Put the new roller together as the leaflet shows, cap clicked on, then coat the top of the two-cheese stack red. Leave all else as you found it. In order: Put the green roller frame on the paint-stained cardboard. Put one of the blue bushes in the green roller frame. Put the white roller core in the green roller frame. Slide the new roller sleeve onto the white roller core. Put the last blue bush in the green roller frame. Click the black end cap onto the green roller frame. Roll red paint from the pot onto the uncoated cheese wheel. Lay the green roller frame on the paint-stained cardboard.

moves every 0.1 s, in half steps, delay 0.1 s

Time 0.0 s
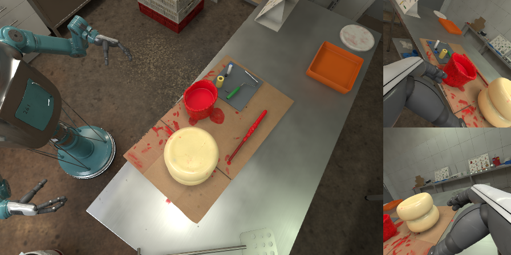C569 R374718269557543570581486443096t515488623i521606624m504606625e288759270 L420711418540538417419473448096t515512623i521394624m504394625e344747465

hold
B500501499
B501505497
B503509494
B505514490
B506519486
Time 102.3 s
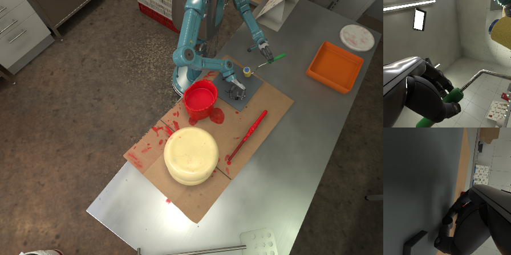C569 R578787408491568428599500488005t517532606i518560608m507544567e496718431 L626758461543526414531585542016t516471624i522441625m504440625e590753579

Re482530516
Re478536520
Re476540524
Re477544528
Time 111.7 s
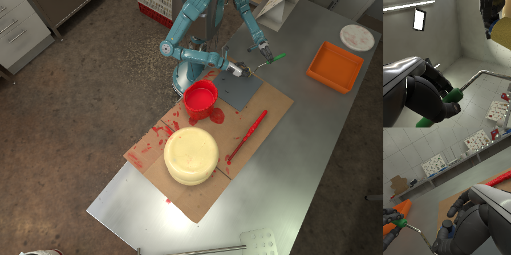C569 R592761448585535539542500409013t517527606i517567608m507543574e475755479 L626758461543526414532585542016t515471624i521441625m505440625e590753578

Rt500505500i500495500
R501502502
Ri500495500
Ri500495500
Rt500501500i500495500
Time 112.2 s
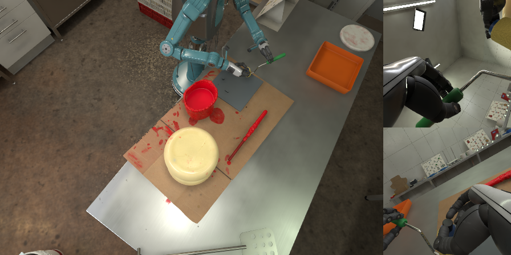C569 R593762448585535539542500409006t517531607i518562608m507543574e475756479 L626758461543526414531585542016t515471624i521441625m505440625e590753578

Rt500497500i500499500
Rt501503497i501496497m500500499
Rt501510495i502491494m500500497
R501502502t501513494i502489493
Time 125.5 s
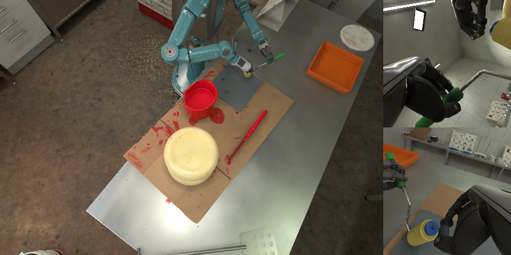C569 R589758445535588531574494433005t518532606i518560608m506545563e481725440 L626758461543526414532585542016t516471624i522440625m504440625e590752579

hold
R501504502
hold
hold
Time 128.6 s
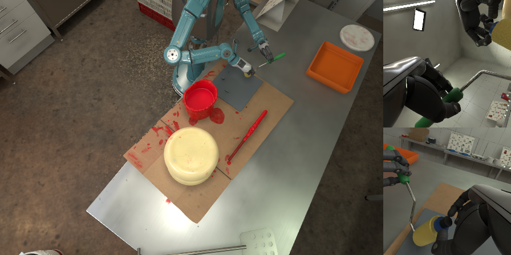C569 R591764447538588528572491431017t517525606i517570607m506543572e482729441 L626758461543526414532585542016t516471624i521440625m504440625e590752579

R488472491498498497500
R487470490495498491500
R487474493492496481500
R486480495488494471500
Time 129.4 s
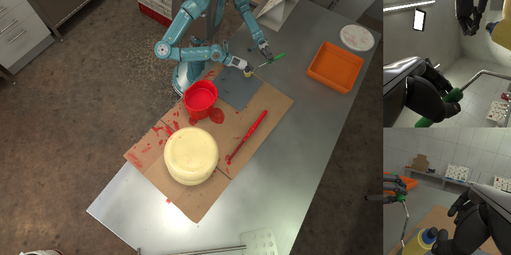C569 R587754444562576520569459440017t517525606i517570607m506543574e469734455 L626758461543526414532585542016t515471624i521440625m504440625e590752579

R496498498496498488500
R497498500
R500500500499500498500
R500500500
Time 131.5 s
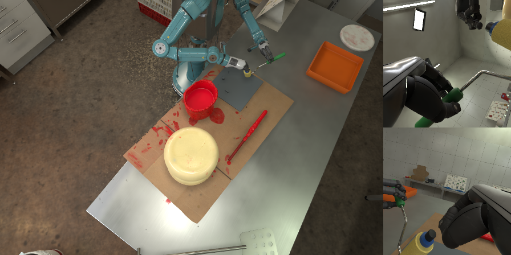C569 R587754443565574519568456441000t524547582i517553626m506544578e467735457 L626758461543526414532585542016t515471624i521440625m504440625e590752579

Rt499498499i500498499
R498502504t498498499i500497499
R498506507t497498499i500497499
R498510507i500497499 Lt501480494
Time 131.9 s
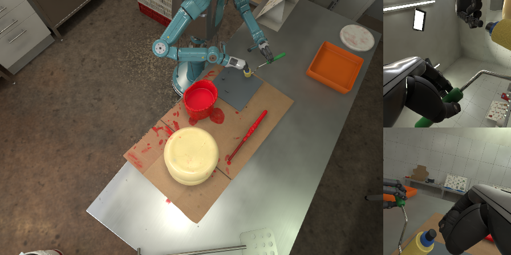C569 R587754444565574519568456441000t522545581i517549625m506543574e467735458 L626758461543526414532585542016t515471624i521440625m504440625e590752579

R502510506i500498500
R504510505
R502508503
R502508503
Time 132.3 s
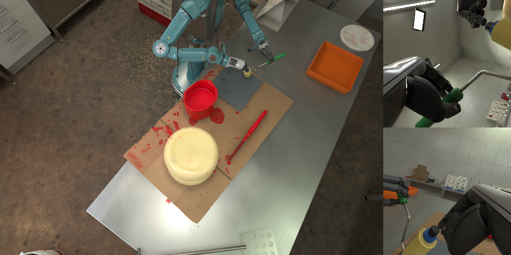C569 R587756445565574519568456441000t521544581i517547624m506543574e467737459 L626758461543526414532585542016t515471624i520441625m504440625e590752579

R502508503
R504508502
R504508502
R502508503
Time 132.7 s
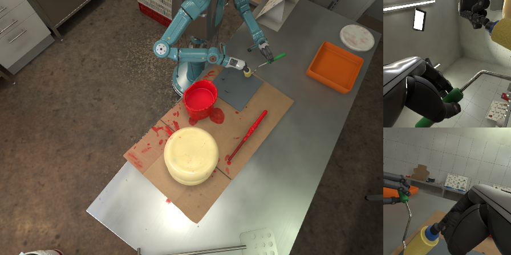C569 R588758446565574519568456441000t521544581i517546624m506543574e468738460 L626758461543526414532585542016t515471624i520441625m504440625e590752579

R501506502
R501506502
R504508502i500502501
R504510502
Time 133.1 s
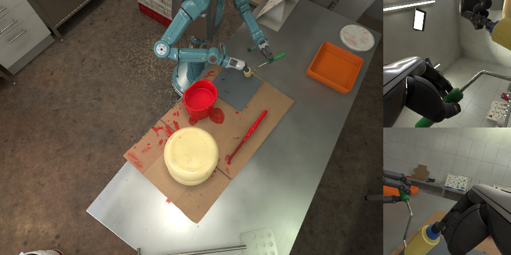C569 R588759446565574518567455441000t521544581i517547624m506543574e468739460 L626758461543526414532585542016t515471624i520441625m504440625e590752579

R504512505
R504514505
R505514506
R506518505i499501500
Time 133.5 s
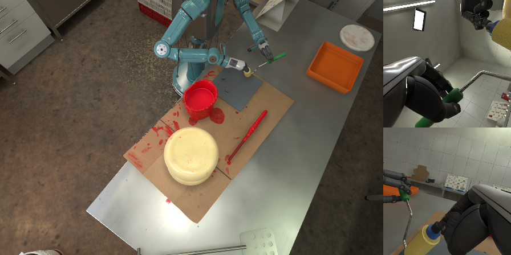C569 R588759446566573518567455441000t521544581i517548625m506543574e469740461 L626757461543526414532585542016t515472624i520441625m504440625e590752579

R500500500 L502500499
Ri499500500
Ri500499500
hold
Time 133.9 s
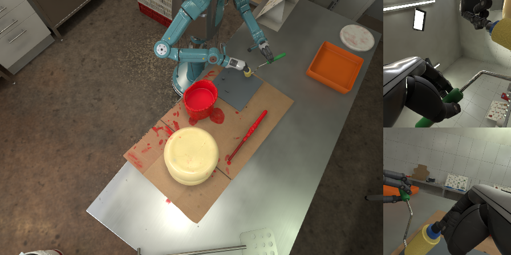C569 R588759446565574519567455441000t521544581i517549625m506543574e468739460 L626758461543526414531585542016t515472624i520441625m504440625e590752579

hold
hold
R498492497
R492482493
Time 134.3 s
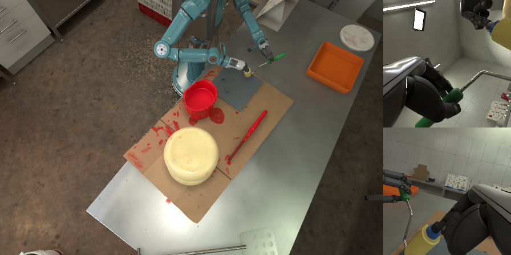C569 R588758446565574519568456441000t521544581i517548625m506543574e468739460 L626758461543526414532585542016t515472624i520441625m504440625e590752579

R491476492
R491476492
R494484495
hold
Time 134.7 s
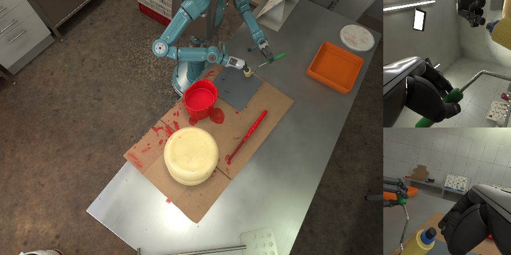C569 R586754444565574519568456441000t521544581i517548625m506543574e466735458 L626757461543526414532585542016t515472624i520441625m504440625e590752579

R500498500
hold
hold
Rt500500502i500503501
Rt499498518i498517504
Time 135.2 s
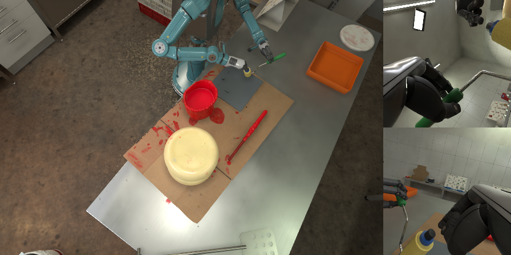C569 R586754444565574519568456441000t521544581i517548625m506543574e466735458 L626757461543526414532585542016t515472624i520441625m504440625e590752579

Rt497481538i497536504
Rt496458539i499543500
Rt496449523i500539496
Rt498464506i501526495
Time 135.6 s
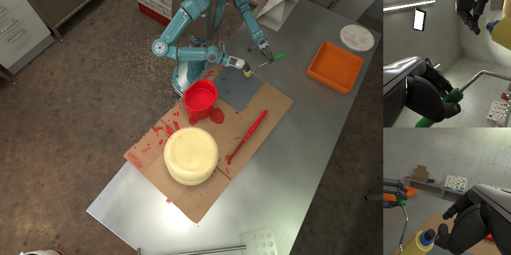C569 R586754444565574519568456441033t517516623i515586628m506543574e466735458 L626757461543526414532585542016t515472624i520441625m504440625e590752579

Rt499481498
Ri500505498
hold
hold
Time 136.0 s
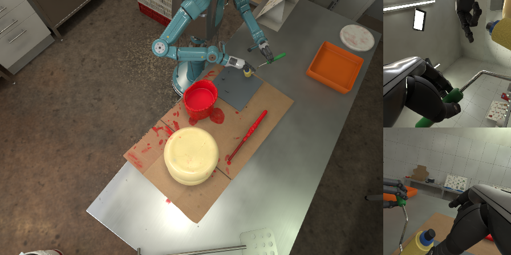C569 R586754444565574519568456441070t515489623i516605624m506543574e466735458 L626757461543526414532585542016t515472624i520441625m504440625e590752579

hold
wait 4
Lt501478493i500513495m500506498
hold
hold
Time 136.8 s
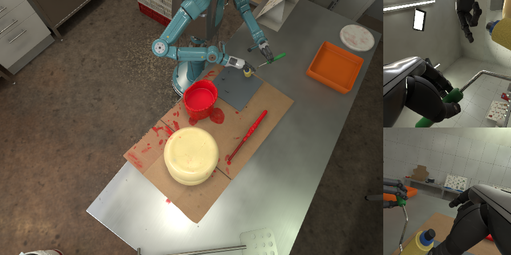C569 R586754444565574519568456441071t515488623i515605624m506543574e466735458 L626757461543526414532585542016t515471624i521441625m504440625e590752579

hold
hold
hold
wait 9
R501502502502500503500t500508502i500490502
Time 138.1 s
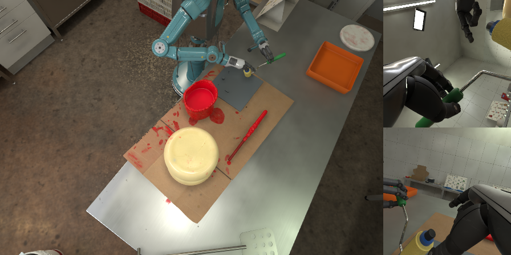C569 R586754444565574519568456441071t515488623i515605624m506543574e466735458 L626757461543526414531585542016t515471624i521441625m504440625e590752579

R503504500505500509500t500514501i500485501
R506504501504502512500t500515499i500484495
R507506502505502514500t500512495i500487489
R507506502505502514500t500510489i501488484
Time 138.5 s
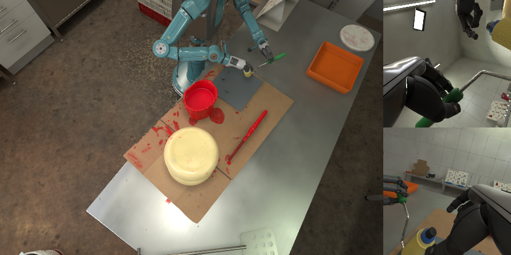C569 R587755445559578521570463439044t516505622i516585619m506543574e469734455 L626757461543526414531585542016t515471624i521441625m504440625e590752579

R507506502505502514500t500511484i501489488
R507506502505504514500t501510487i501490494
R507506502507504515500t501512493i501492499
R507504502505502514500t501510498
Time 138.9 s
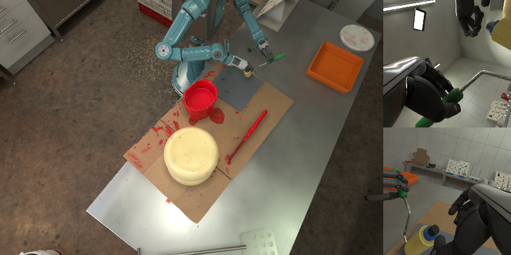C569 R588756445552583523572473436024t517519607i517571608m506543574e473733451 L626757461543526414531585542016t515471624i521441625m504440625e590752579

R507506502504502512500t499501499i500497499
R506506501504502512500t500504498i501492497m500500498
R504504502504502512500t500499500i500499500m501500500
R504504502506502511500t501502500m500500501
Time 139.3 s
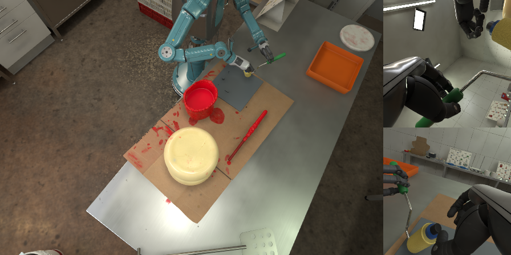C569 R589758446544586525573481434015t517524606i518565606m506543573e477731446 L626757461543526414531585542016t515471624i521441625m504440625e590752579

R506504501505502509500
R504504499503502510500
R503504500502502509500t500501500i500501500
R504504502503500508500
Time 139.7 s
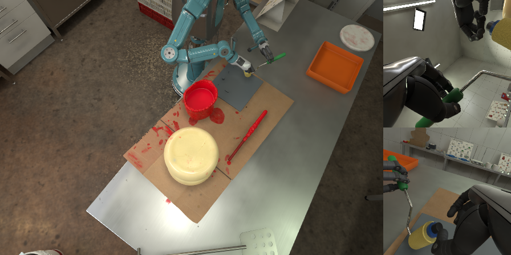C569 R590759446539588527573488433016t517525606i517568608m506543574e480729443 L626757461543526414531585542016t515471624i521441625m504440625e590752579

R504504502503500508500
R504506502
R505510504
R506514505
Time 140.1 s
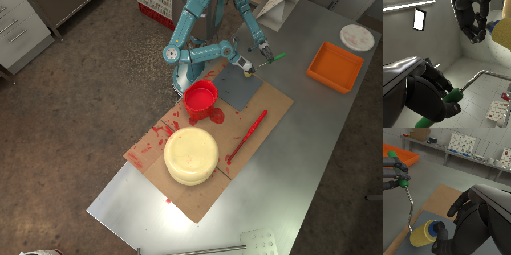C569 R590760446536589528573492433015t517526606i517569608m506543574e482728441 L626757461543526414531585542016t515471624i521441625m504440625e590752579

R506516505
R506514505e503504500 Lt502479493m501507497
R505512504e502502499
R502510503e503504500
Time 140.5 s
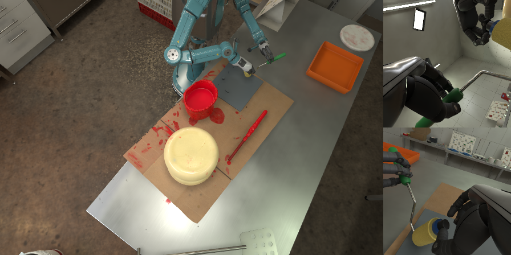C569 R592763447536589528573492433015t517526606i517569608m506543574e483729441 L626757461543526414532585542016t515471624i521441625m504440625e590752578

R502506503e501504502
Re501502502
hold
hold
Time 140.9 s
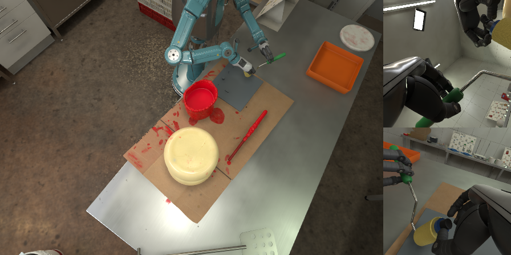C569 R592764448536589528573491433015t517526606i517569608m506543574e484730441 L626757461543526414532585542016t516471624i521441625m504440625e590752578

hold
Rt500505500i500495500
R499502498
Ri500495500
Ri501495500
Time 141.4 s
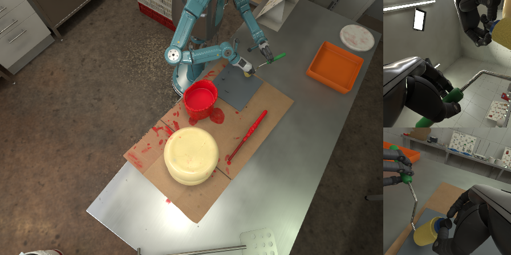C569 R592764448536589528573491433009t517529606i517565608m506543574e484730441 L626757461543526414532585542016t516471624i521441625m504440625e590752578

R499498498i501495500
Rt501502500i501495500
R497496500t500498500i500499500
R497494500t500501499i500498499m500500499
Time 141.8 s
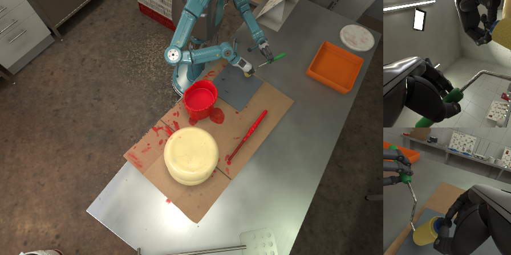C569 R592764447536589528573491433006t518531607i518560608m506543574e483729441 L626757461543526414532585542016t516471624i521441625m504440625e590752578

R496492498t500504498i500496497m500500497
R498492497i501495497
R496492498m500500497
R496490498t501505498i501494498m500500497
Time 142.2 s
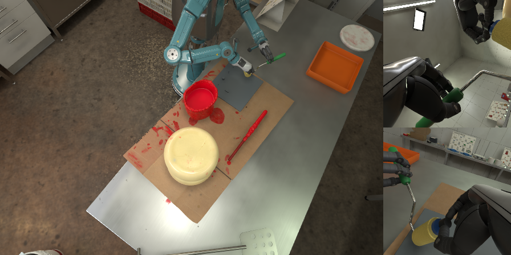C569 R591762447536589528573491433005t517532606i518560607m506543572e483728441 L626757461543526414532585542016t516471624i521441625m504440625e590752578

R495490496m500500497
R496490495m500500497
R498492497t500504498m500500497
R499494498
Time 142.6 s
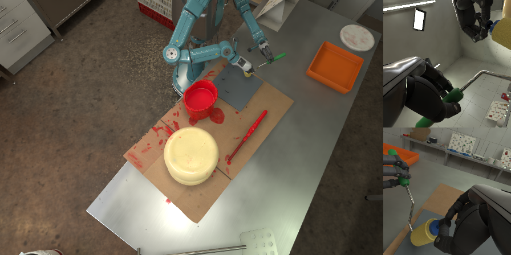C569 R590760446536589528573491433004t518532606i518560608m506543568e482727441 L626757461543526414532585542016t516471624i521441625m504440625e590752578

R499496498m500500497
hold
hold
Rm500501498
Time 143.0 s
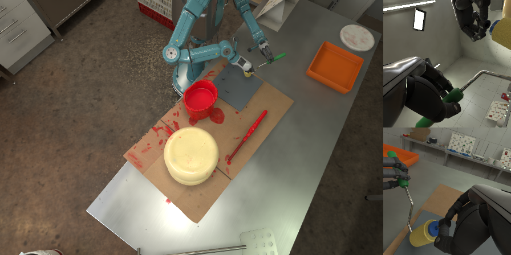C569 R590759446536589528573491433005t518532606i518560608m506544563e482727441 L626757461543526414532585542016t516471624i521441625m504440625e590752578

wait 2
R498502501494502502500
R500504503489504506500
R502506503489504506500
R502506503492502503500
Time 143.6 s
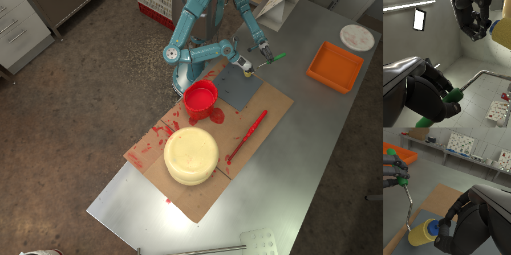C569 R590760446534591523572490432005t518532606i518560608m506544563e483728440 L626757461543526414532585542016t516471624i521441625m504440625e590752578

R502508503
R502508503
R504508502
R504508502
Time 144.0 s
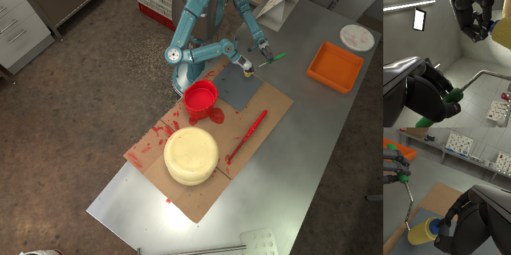C569 R590762447534592521572489432005t518532606i518560608m506544563e484729440 L626757461543526414532585542016t516471624i521441625m504440625e590752578

R501506502
R501504502
hold
hold
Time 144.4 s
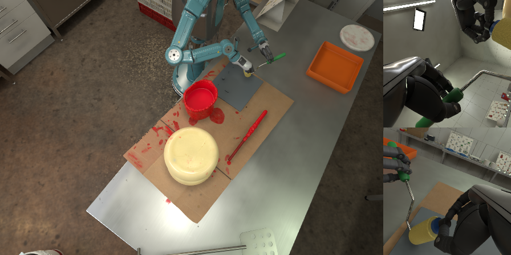C569 R591763447534592521572489432005t518532606i518560608m506544563e485729440 L626757461543526414532585542016t516471624i521441625m504440625e590752578

hold
R500500500500500503500t500508496i502490495m500500501
R500500500500498503500t501512494i503486492e505488491
Rm500501500 Lt503478493
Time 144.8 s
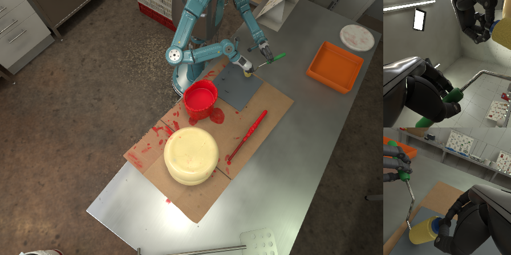C569 R591763447532592521573490432005t518532606i519560608m506544564e485728439 L626757461543526414532585542016t516471624i521441625m504440625e590752578

Rt501513493i502485492
hold
hold
R500500500494502505500
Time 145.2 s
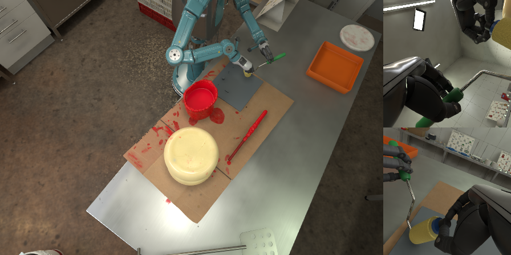C569 R591763447532592521573490432005t518532607i518559609m506545563e485728439 L626757461543526414532585542016t516471624i521441625m504440625e590752579

R501500502488504507500
R501502502
R501506502
R501506502
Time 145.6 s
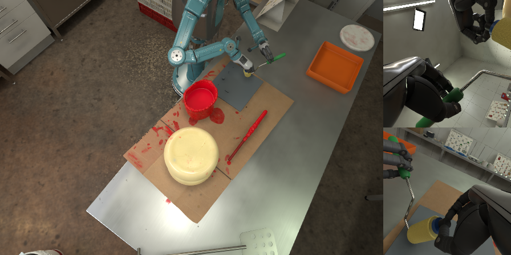C569 R591763447530594515572488431005t518532607i518559609m506545563e488728438 L626757461543526414532585542016t516471624i521441625m504440625e590752579

R501506502
R501508502
R502508503
hold
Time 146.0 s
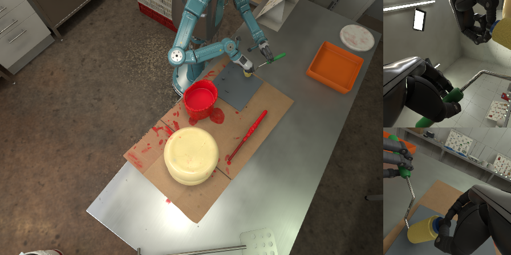C569 R591764447530594515572488431005t518532606i518560609m506545563e488729438 L626757461543526414532585542016t516471624i521441625m504440625e590752579

R501508502
hold
hold
R500504500
R499500498
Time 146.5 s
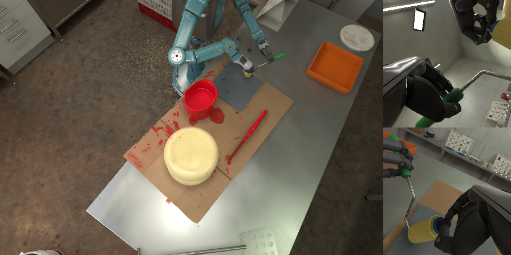C569 R591764447530594515572488431005t518532606i518560609m506545563e488729438 L626757461543526414532585542016t516471624i521441625m504440625e590752579

R499498498
R496494498
hold
hold
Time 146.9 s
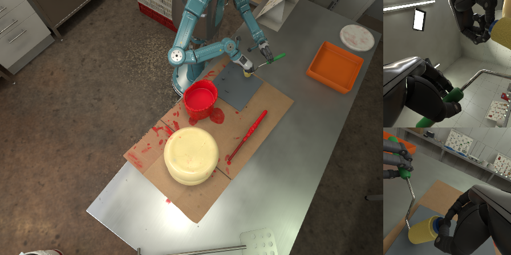C569 R591763447530594515572488431005t518532607i518559609m506545563e487728438 L626758461543526414532585542016t517471624i521441625m504440625e590752579

hold
Rt500510495i502488494
Rt500504498i501496498
Rt500499500i500501500 Lt501479493i499513495
Rt500498500
Rt500497500i500502500
Rt500497500i500502500
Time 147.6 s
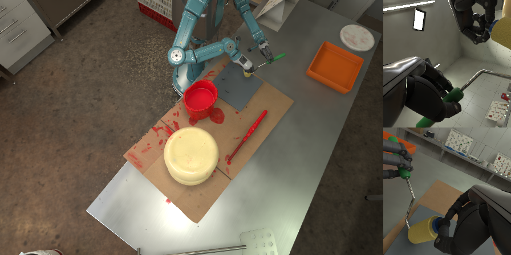C569 R591763447530594515572488431007t518531607i518561609m506545563e487728438 L626758461543526414532585542016t516471624i521441625m504440625e590752579

Rt499495501i499507499m500499502
Rt499494501i499508499m500499505
Rt499496500i499506499m500498507
Rt500499499m500499507
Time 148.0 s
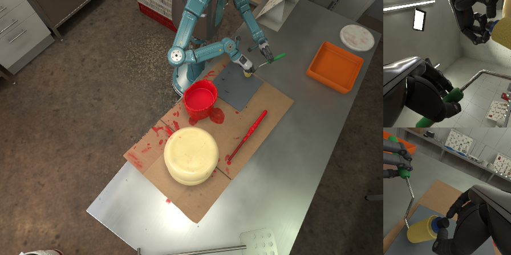C569 R591763447530594515572488431017t517525608i517568608m506544567e487728438 L626758461543526414532585542016t516471624i521441625m504440625e590752579

Rm500500506
hold
R499496498
R494482495m500500501
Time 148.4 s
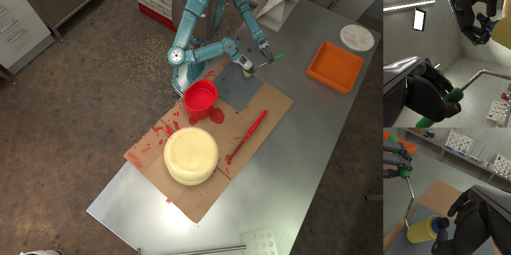C569 R591763447530594515572488431017t517524607i517570608m506544574e487728438 L626758461543526414532585542016t516471624i521441625m504440625e590752579

R488464491497498500500
R491442492498488497500
R498420494497474492500 L501498502
R507404499493462488500 L503482508504498502500
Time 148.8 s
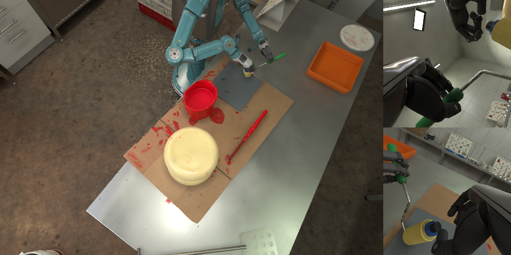C569 R589754445530594516576486436017t517524607i517570608m506544574e484722437 L626757461543526414532585542016t516471624i521441625m504440625e591752579

R512396503492456486500 L504460518508496504500
R515392503491452485500 L508434537515492506500
R515394503492452486500 L513416556523488510500
R514404505492456486500 L515406572530484512500
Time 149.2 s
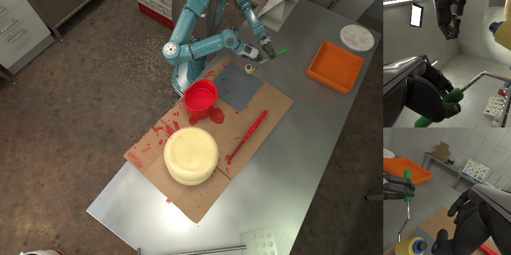C569 R592732446534592520590475464017t517524607i517570608m506544574e485715434 L628748467546535418527582550016t515471624i521441625m504440625e597754589

R512416506493462488500 L517408580537482515500e570466560
R508438504495472491500 L518412585539480515500e570452544
R506460501498482494500 L518418588539480515500
R503482500 L522422590541480516500
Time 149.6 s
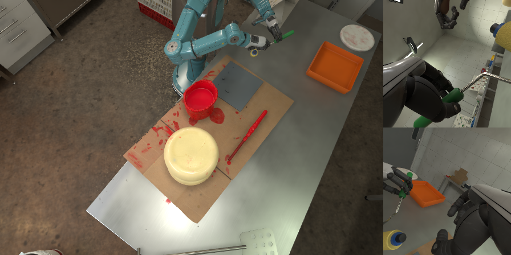C569 R594716447535590524594467488017t517524607i517570608m506544574e488709431 L632730484551559437511568573016t515471624i521441625m504440625e611745600

L523428591542480518500
R500500500500498500500 L524436593544478517500
L524444593544478517500
R500502500500500500500 L526446592544478517500
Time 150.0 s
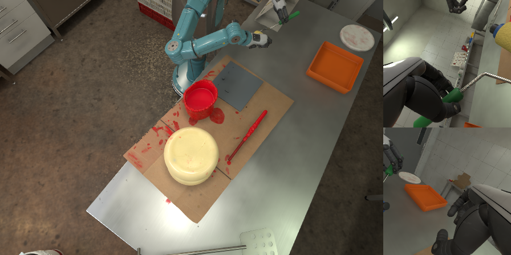C569 R594714447535590525594466491017t517524607i517570608m506544574e489709431 L637718505550579466492543590016t515471624i521441625m504440625e623728602

L526446592545478518500
L527440590545478518500
L525434587542478518500e529384511
L524436583541480516500e524368527
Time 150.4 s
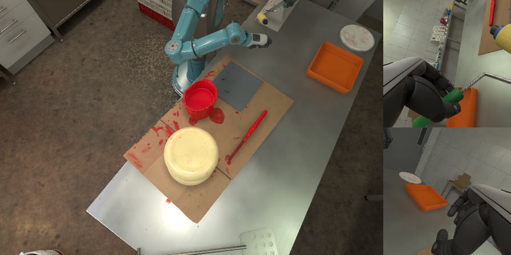C569 R594715447535590525594466491017t517524607i517570608m506544574e488709431 L642707525543590500474512596016t515471624i521441625m504440625e630708603

L522440574537480515500e514374540
L516454556526486510500e503404533
L510470535516490508500e498438524
L506486518
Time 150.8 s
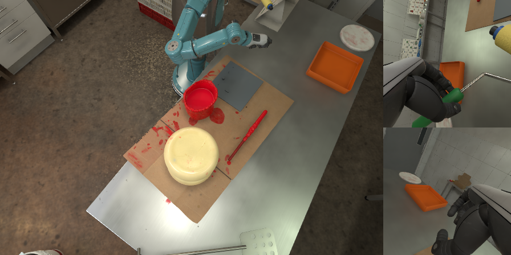C569 R594715447535590525594466491017t517524607i517570608m506544574e488709431 L645696540534591525463488592016t516471624i521441625m504440625e631687610

L504494505502498503500
R500498500
hold
hold
